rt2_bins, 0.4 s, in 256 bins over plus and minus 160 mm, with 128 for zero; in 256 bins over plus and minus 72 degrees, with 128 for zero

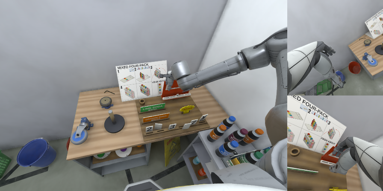R 656 -298 1067, -1 0 -100, 96 -28 -1, 41, tips 14 22 134, 25 79 136, 7 79 136, -11 80 131. L 419 530 1414, 0 0 -100, -100 0 0, 104, tips 9 10 133, 25 -112 135, 7 -113 135, -11 -113 131. Base. Head -12 48. Camera 132 -15 1609, 65 -14 -75, -21 -98 0

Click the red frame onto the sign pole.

0 164 68 145 128 127 146 153 128 128 128 128 128 128 128 128 128 128 128 128 128 128 128 128 128 128 0 128 128 128 128 128 128 128 128 128 128 128 128 128 128 128 128 128
